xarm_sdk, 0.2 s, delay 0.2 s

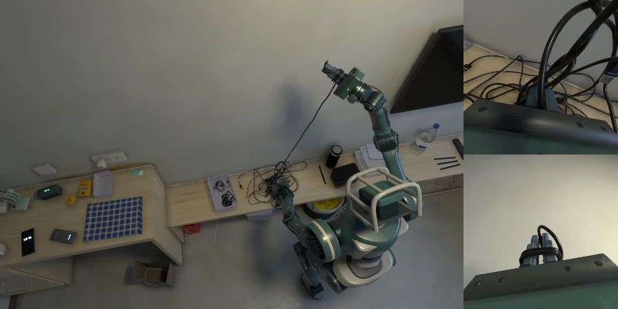R 499 25 1157, 82 49 28, -16 -29 95, 9. L 627 120 83, 91 1 -41, 1 -100 0, 7. Base. Camera -151 631 1998, 48 -15 -86, -40 -91 -7
right.set_servo_cartesian([499.1, 24.9, 1156.6, 73.2, -9.1, 123.4])
right.set_gripper_position(67)
left.set_servo_cartesian([626.8, 120.0, 82.9, -179.9, -65.8, 0.3])
left.set_gripper_position(57)
base.move(0.0, 0.0, 0.0)

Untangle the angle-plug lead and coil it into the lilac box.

right.set_servo_cartesian([494.1, 15.7, 1162.2, 72.5, -8.6, 123.0])
right.set_gripper_position(0)
left.set_servo_cartesian([626.5, 121.2, 81.2, -180.0, -65.6, 0.4])
left.set_gripper_position(0)
base.move(0.0, 0.1, 0.0)
